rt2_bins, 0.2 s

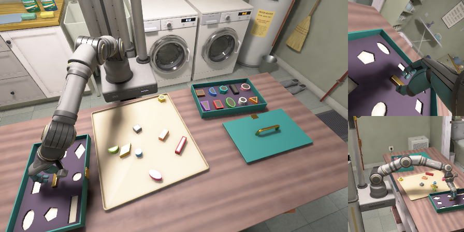R 581 -268 911, 0 0 -100, -6 -100 0, 27, tips 13 20 104, 20 59 105, 6 59 105. Base. Camera 901 40 1478, -61 21 -76, 30 95 2

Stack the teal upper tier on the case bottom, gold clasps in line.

0 128 128 120 128 128 128 203 128 131 128 128 125 128 128 124 129 128 128 128
